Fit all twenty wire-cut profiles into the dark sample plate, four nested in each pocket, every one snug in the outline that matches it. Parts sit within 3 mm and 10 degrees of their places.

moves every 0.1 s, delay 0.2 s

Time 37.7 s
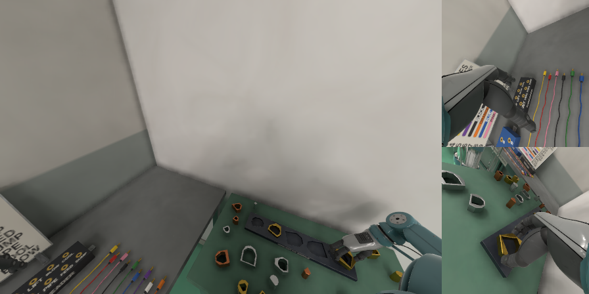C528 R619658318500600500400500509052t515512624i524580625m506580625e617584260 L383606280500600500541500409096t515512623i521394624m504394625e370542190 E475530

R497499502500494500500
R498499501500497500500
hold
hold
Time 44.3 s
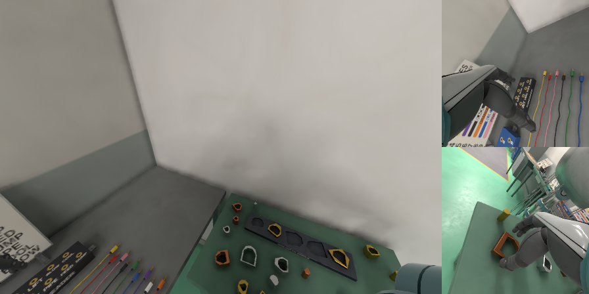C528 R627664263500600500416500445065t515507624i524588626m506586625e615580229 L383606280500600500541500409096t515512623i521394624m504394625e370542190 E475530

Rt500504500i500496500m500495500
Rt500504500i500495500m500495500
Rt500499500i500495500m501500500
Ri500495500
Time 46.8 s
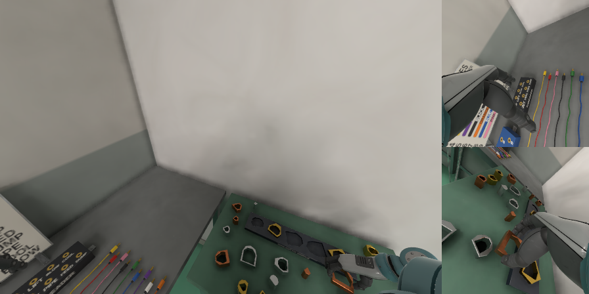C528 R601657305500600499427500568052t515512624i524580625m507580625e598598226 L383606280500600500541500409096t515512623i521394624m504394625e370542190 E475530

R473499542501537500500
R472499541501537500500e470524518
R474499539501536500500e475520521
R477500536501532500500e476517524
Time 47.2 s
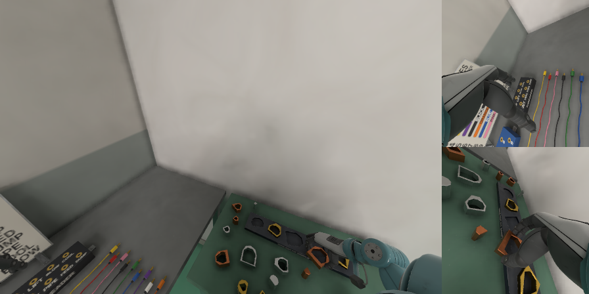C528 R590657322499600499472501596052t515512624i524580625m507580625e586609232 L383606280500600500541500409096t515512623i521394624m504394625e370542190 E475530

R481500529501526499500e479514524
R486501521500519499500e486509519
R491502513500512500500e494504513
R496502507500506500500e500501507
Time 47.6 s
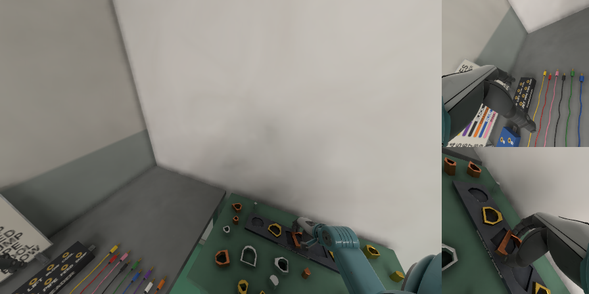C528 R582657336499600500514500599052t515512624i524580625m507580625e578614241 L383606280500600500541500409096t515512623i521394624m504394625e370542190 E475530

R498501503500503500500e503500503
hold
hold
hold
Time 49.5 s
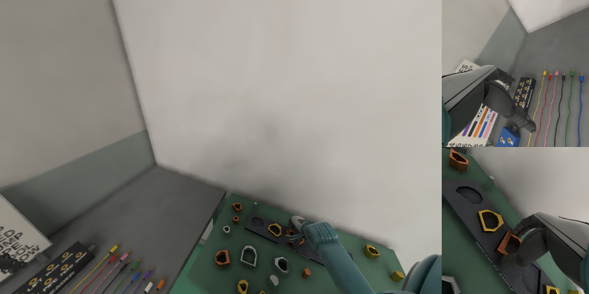C528 R580662339501600500524500597052t515512624i524580625m507580625e581614243 L383606280500600500541500409096t515512623i521394624m504394625e370542190 E475530

hold
hold
R500500500
hold
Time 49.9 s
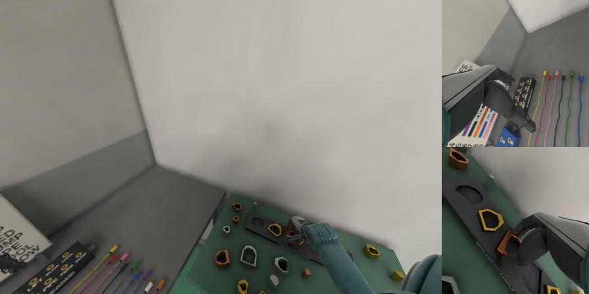C528 R580662339501600500523500597052t516512624i524580625m506580625e581613243 L383606280500600500541500409096t515512623i521394624m504394625e370542190 E475530

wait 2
Rt500511499i499495500m500494499
Rt500501500i500500501m500499500
Rt500499500i500501500m500501500
Rt500499500i500501500m500501500
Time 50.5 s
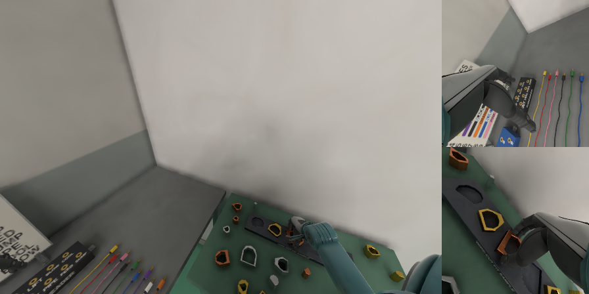C528 R580663339501600500523500597054t516511624i524581626m507580626e581613243 L383606280500600500541500409096t515512623i521394624m504394625e370542190 E475530

Rt500498500i500502500m500502500
Rt500498500i500503500m500503500
Rt500494500i500507500m500508500
Rm500506500
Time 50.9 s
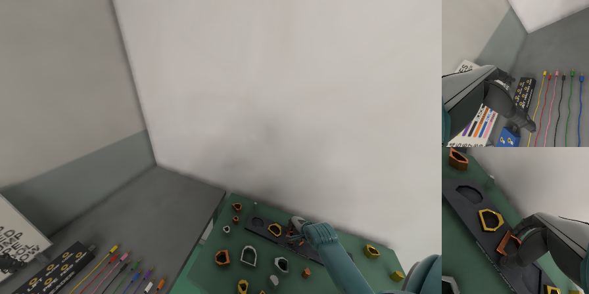C528 R580662339501600500523500597058t516509625i524582626m507582626e581613243 L383606280500600500541500409096t515512623i521394624m504394625e370542190 E475530

Rt499497500
R500497500t499497500i500504500m500504500
R499492500
R496488499500497500500
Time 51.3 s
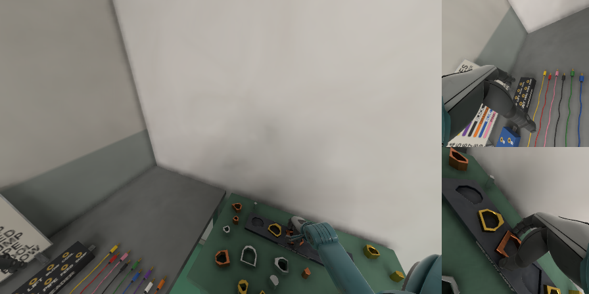C528 R580662339501600500523500597069t515504625i524589626m507589626e581613243 L383606280500600500541500409096t515512623i521394624m504394625e370542190 E475530

R489486497500491500500
R480487494500483500500
R470491491499475500500
R463495489499468500500
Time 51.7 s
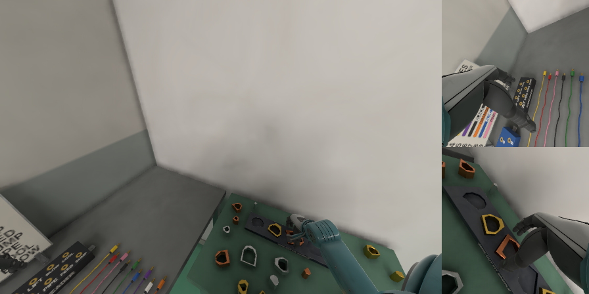C528 R577657338501600500514500599074t515502625i524592626m507592626e583612243 L383606280500600500541500409096t515512623i521394624m504394625e370542190 E475530

R458497488500464500500
R456498487500462501500
R455500487499462501500
R455501488499462501500
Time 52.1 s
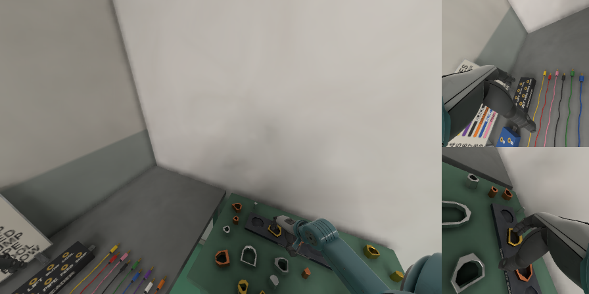C528 R559655333502600500461500592074t515502625i524592626m507592626e596606245 L383606280500600500541500409096t515512623i521394624m504394625e370542190 E475530

R455501488499462501500
R459501488500464501500
R463502490500468502500
R470504492500474501500e495499527
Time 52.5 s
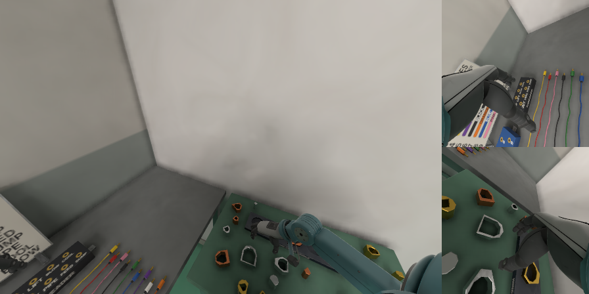C528 R540655328501600500419501559074t515502625i524592626m507592626e603600259 L383606280500600500541500409096t515512623i521394624m504394625e370542190 E475530

R479505495500481501500e492502519
R486505497499488501500
R493504498499494501500
R497503499
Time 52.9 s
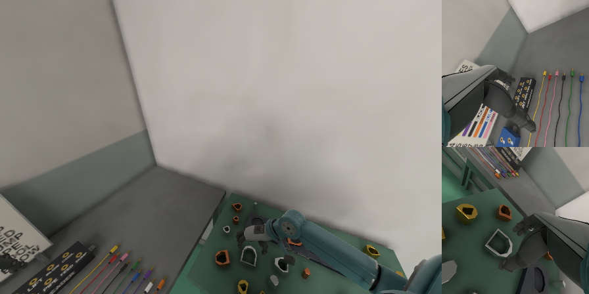C528 R531657326500600500406500533074t515502625i524592626m507592626e601601267 L383606280500600500541500409096t515512623i521394624m504394625e370542190 E475530

hold
hold
hold
R499507496t500504500i500497500m500495500
R498514492
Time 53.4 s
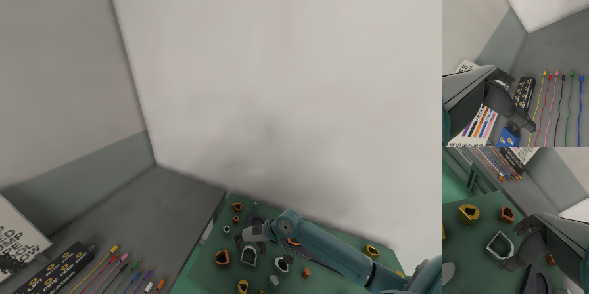C528 R530658325500600500405500531074t515502625i524592626m507592626e601601268 L383606280500600500541500409096t515512623i521394624m504394625e370542190 E475530

R498517493t500504500i500497500m500495500
R499515497t500504500i500497500m500495500
R500509500t500504500i500497500m500495500
R500503500t500504500i500497500m500495500
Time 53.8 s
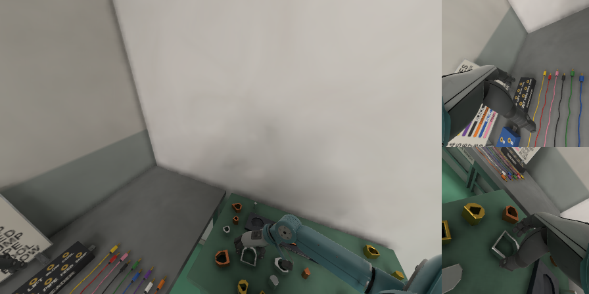C528 R529664323500600500405500531066t515506625i524588626m507586626e599603266 L383606280500600500541500409096t515512623i521394624m504394625e370542190 E475530

Rt500504500i500497500m500495500
Rt500504500i500496500m500494500
Rt500504500m500499500
Rt500499500i500496500
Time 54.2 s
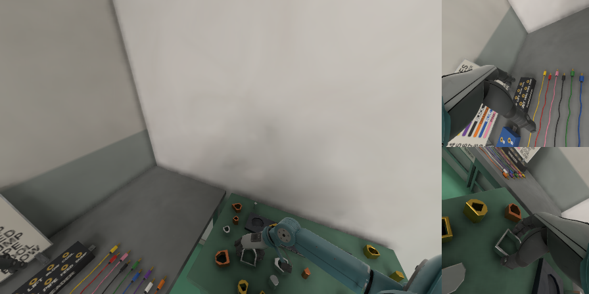C528 R529665323500600500405500531058t515510625i524585626m507581626e599603266 L383606280500600500541500409096t515512623i521394624m504394625e370542190 E475530

Ri500496500
Ri500500499
Rt500509500i500498500m500495499
Rt501518498i499495499m500491498
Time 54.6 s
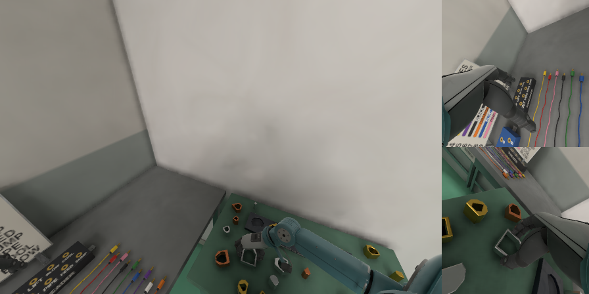C528 R529665323500600500405500531057t515509625i524581626m507581626e599603266 L383606280500600500541500409096t515512623i521394624m504394625e370542190 E475530

Rt501523497i499490499m500489497
R500497500
R501492500500499500500t501522497i499488499m499487497
R507485501500494500500
R517480502500488500500
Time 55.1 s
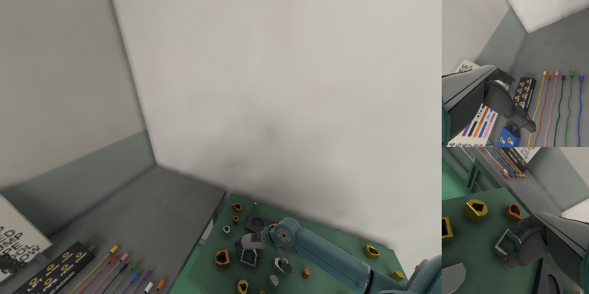C528 R529665323500600500405500531053t515512625i523581625m507580625e599603266 L383606280500600500541500409096t515512623i521394624m504394625e370542190 E475530

R530481503500480500500
R541486504500473499500e522472519
R548492505500468499500e516475519
R551496505500465500500e509480519
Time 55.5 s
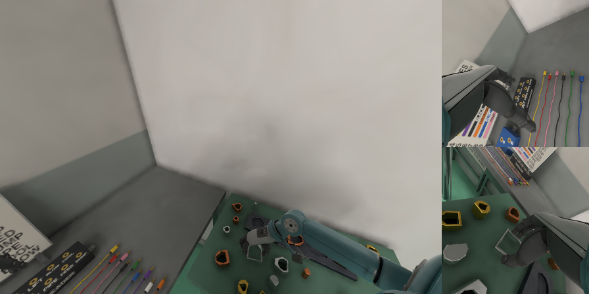C528 R538657324500600500400500510053t515512625i523580625m506579625e608592272 L383606280500600500541500409096t515512623i521394624m504394625e370542190 E475530

R552498505499465500500
R552499505499465500500
R551500505499464500500
R551500504500464500500
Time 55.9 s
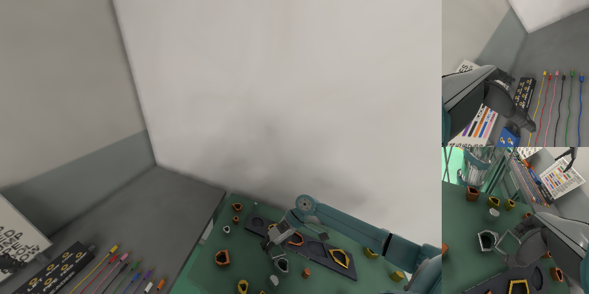C528 R559655325500600500408500462053t515512625i523580625m506579625e611585280 L383606280500600500541500409096t515512623i521394624m504394625e370542190 E475530

R552500504500465499500
R552500504500465499500
R549501504499466499500
R544502503499469499500
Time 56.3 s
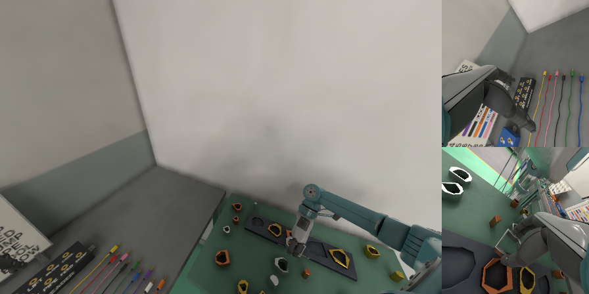C528 R581656327499600500438499421053t515512625i523580625m506579625e610581287 L383606280500600500541500409096t515512623i521394624m504394625e370542190 E475530

R536503503500475499500
R527504502500482499500
R517505501500489499500
R509504500500494499500
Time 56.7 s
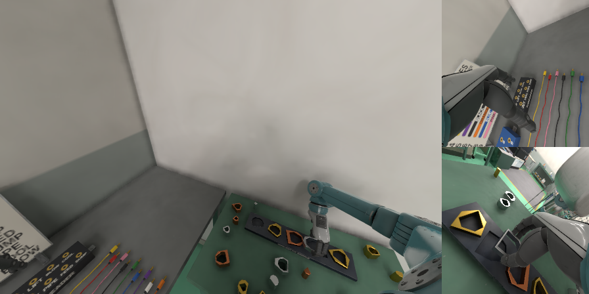C528 R596656328498600499471499404053t515512625i523580625m506579625e609580290 L383606280500600500541500409096t515512623i521394624m504394625e370542190 E475530

R504503500
hold
hold
hold
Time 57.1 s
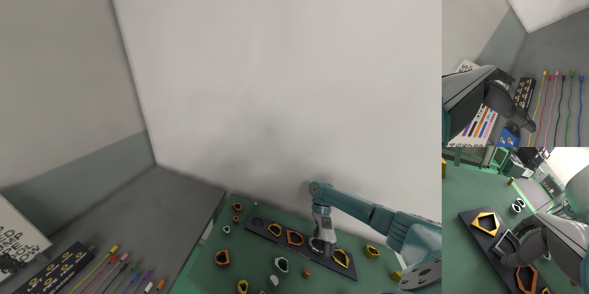C528 R601658328499600499482499402053t515512625i523580625m506579625e608580292 L383606280500600500541500409096t515512623i521394624m504394625e370542190 E475530

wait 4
R500504500500499499500
R500507500t500523496m500489497
R500507500
R500505501501500500500
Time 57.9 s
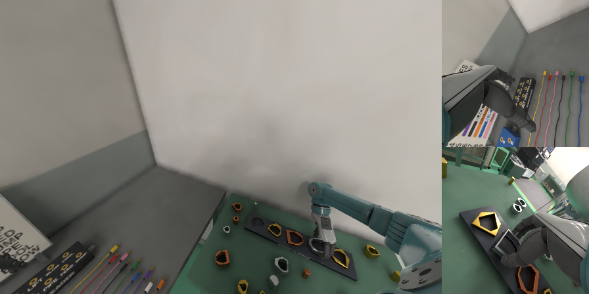C528 R601659328500600499483499402053t515512625i523580625m506579625e608581292 L383606280500600500541500409096t515512623i521394624m504394625e370542190 E475530

R500503500501499500500
hold
R500501499500500500500
R500501499500502500500
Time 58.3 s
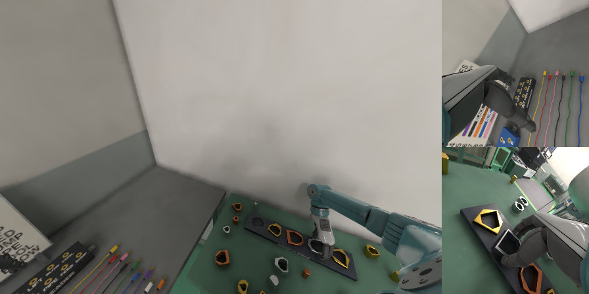C528 R601661328500600500483500401052t514512625i523580625m506579625e606582292 L383606280500600500541500409096t515512623i521394624m504394625e370542190 E475530

R500501500
R501501500500500500500
R500501501500498500500
R500501501
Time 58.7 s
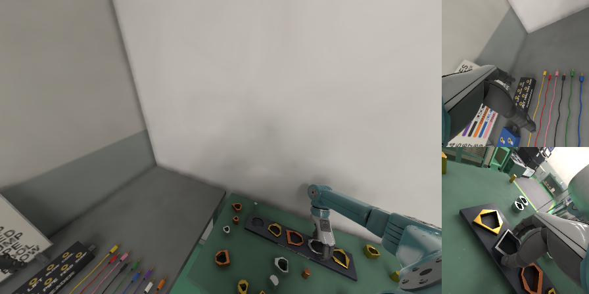C528 R601662328500600500482500402052t514512624i523580625m506579625e606582292 L383606280500600500541500409096t515512623i521394624m504394625e370542190 E475530

R499501501500500500500
R499501500500502500500
R499501500500501500500
R500501500500499500500
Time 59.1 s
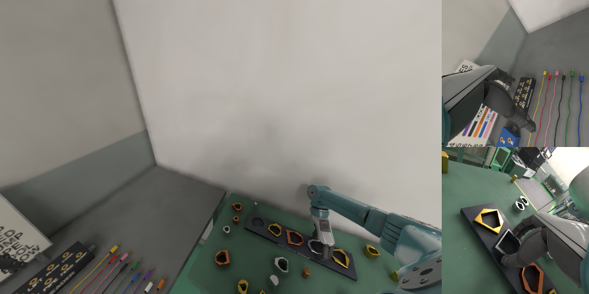C528 R601662328500600500482500402052t514512624i523580625m506579625e606583292 L383606280500600500541500409096t515512623i521394624m504394625e370542190 E475530

hold
R500500500
hold
hold
Rt501511499i500495499m500494499
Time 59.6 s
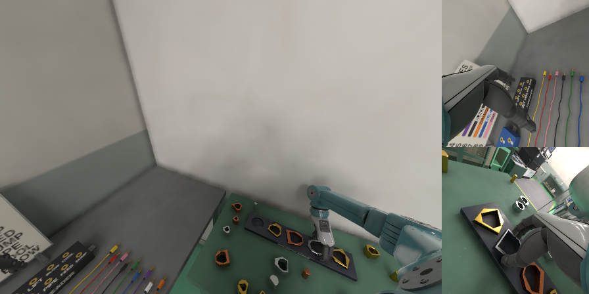C528 R601663328500600500483500401053t514512624i523580625m506579625e606583292 L383606280500600500541500409096t515512623i521394624m504394625e370542190 E475530

R500499500t501500500i500499500m500499500
Rt500499500i500501500m500501500
Rt500499500i500502500m500502500
Rt499499500i500502500m500502500
Rt499498500i500503500m500503500
Rt500495500i500505500m500506500
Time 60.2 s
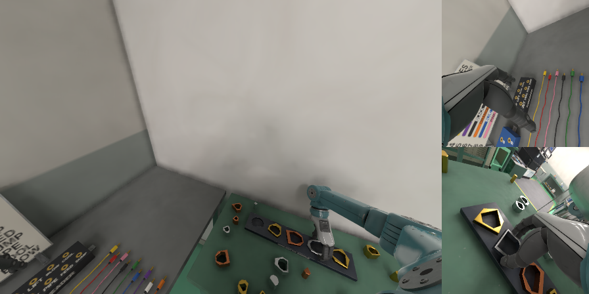C528 R601663328500600500483500401057t515510625i523582625m506581626e606583292 L383606280500600500541500409096t515512623i521394624m504394625e370542190 E475530

Rt500497500
hold
R500498500
R500494500t501500500
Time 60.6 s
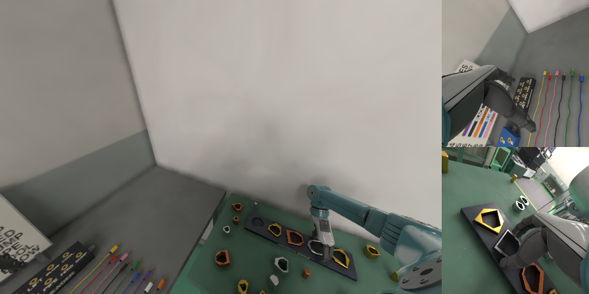C528 R601662328500600500483500401066t514506625i523587625m506587626e606583292 L383606280500600500541500409096t515512623i521394624m504394625e370542190 E475530

R500493500
R500494500
hold
hold
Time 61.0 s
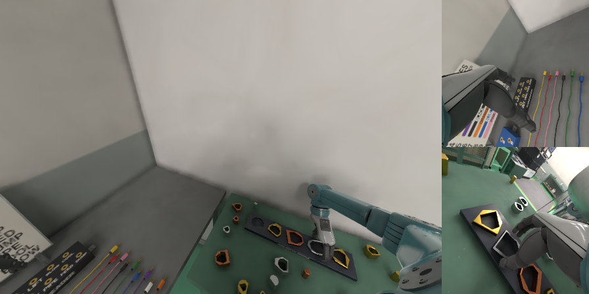C528 R601660328500600500483500401066t515506625i523587625m506587626e607581292 L383606280500600500541500409096t515512623i521394624m504394625e370542190 E475530

hold
hold
Re497508496
Re495513493
Re494515493
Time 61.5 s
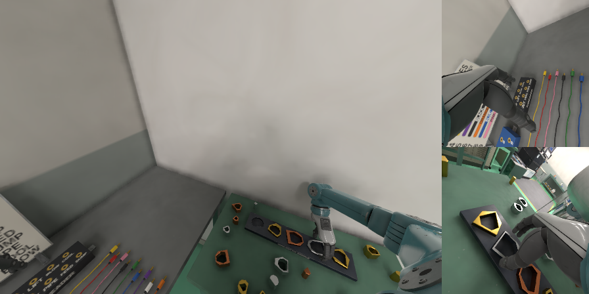C528 R601660328500600500483500401066t515506625i523587625m506587626e607582291 L383606280500600500541500409096t515512623i521394624m504394625e370542190 E475530

Re493514494
Re493512495
hold
hold
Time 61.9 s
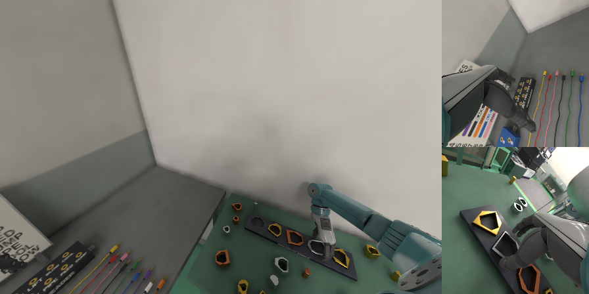C528 R601660328500600500483500401066t515506625i523587625m506587626e605587289 L383606280500600500541500409096t515512623i521394624m504394625e370542190 E475530

hold
R500496497500501500500
R499492492t500506500i500497500m500497499e511493492
R499493481500503500500t500502500i500498500m500498500e521486485
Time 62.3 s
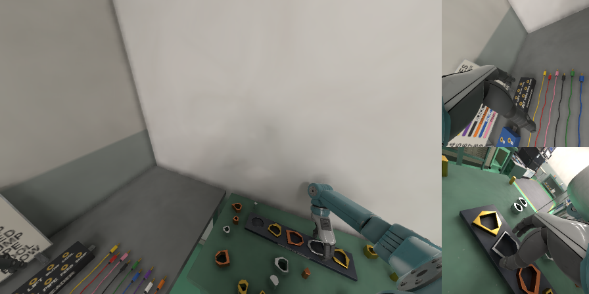C528 R601660328500600500483500401066t515506625i523587625m506587626e604588288 L383606280500600500541500409096t515512623i521394624m504394625e370542190 E475530

R498495469500505500500t500505500i500497500m500497500e529477478
R497497455500508501500t500499500i501500500m500499500e534470471
R495498446500509501500t500499500e531472464
R494500441499510501500m500501500
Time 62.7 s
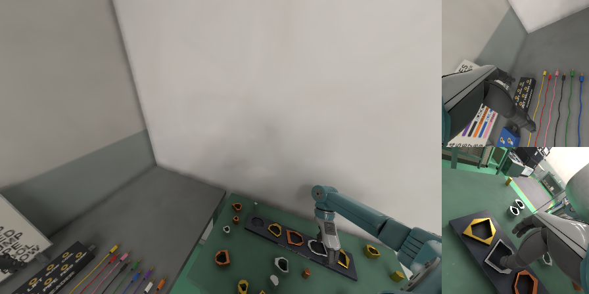C528 R600657321501600500479500402061t515509625i523585625m506585625e612583282 L383606280500600500541500409096t515512623i521394624m504394625e370542190 E475530

R495500441499510501500
R495500441500510501500
R495500441500510501500e507497442
R496501446499509500500i499500500e497508438
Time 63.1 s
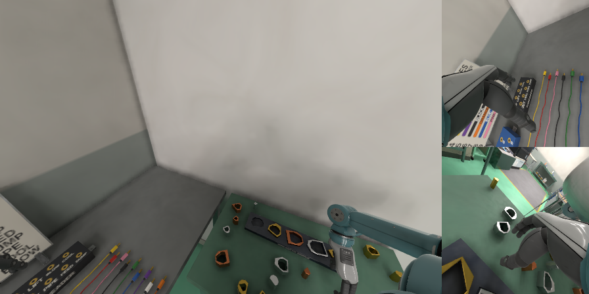C528 R598657297500600500466500406061t515509625i524585625m506585625e622573266 L383606280500600500541500409096t515512623i521394624m504394625e370542190 E475530

R497501453499508500500e489514441
R498502465499506500500e487512454
R498503476500504500500e491506470
R499502486e495501485
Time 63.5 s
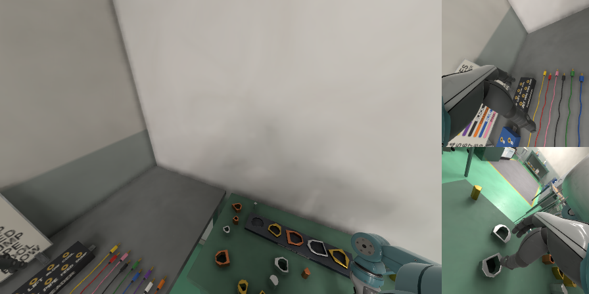C528 R596657273500600500452500412062t515509625i524585625m506585625e620575237 L383606280500600500541500409096t515512623i521394624m504394625e370542190 E475530

R499502493
R500501497499500500500
hold
hold
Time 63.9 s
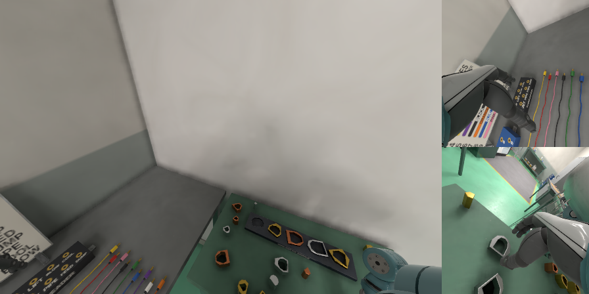C528 R595658268500600501450500413062t515509625i523585625m506585625e619576232 L383606280500600500541500409096t515512623i521394624m504394625e370542190 E475530

R504507498t500502500i500498500m500498500
R507514496t500504500i500495500m500495500
R506517497t500504500
R503516499t500504500i500495500m500495500
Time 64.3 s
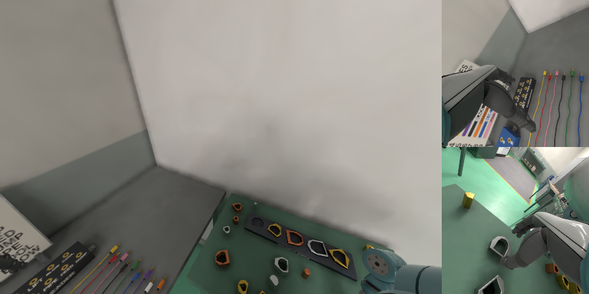C528 R596660267500600500450500413060t515509625i523584625m506584625e619577233 L383606280500600500541500409096t515512623i521394624m504394625e370542190 E475530

Rt500504500i500495500m500495500
R500503500t500504500i500495500m500495500
Rt500504500i500495500m500495500
Rt500504500i500495500m500495500
